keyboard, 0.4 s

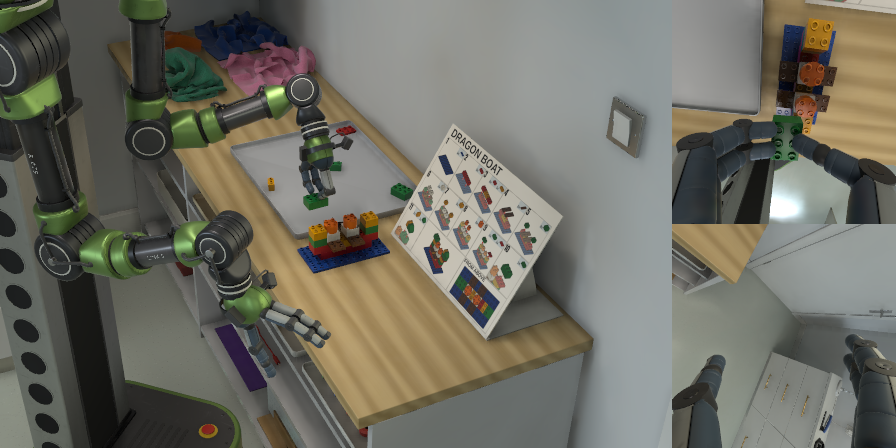R -72 1133 1281, 68 66 -31, 60 -75 -27, 126, tips 0 -75 146, 12 74 147, -12 74 147. L -39 1196 1881, 0 100 1, 43 1 -90, 14, tips 0 17 129, 12 -15 130, -12 -15 131. Base. Camera 2106, 0 56 83, 100 0 0

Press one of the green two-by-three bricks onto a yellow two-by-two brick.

L> a2 f15 s14 e1 x14
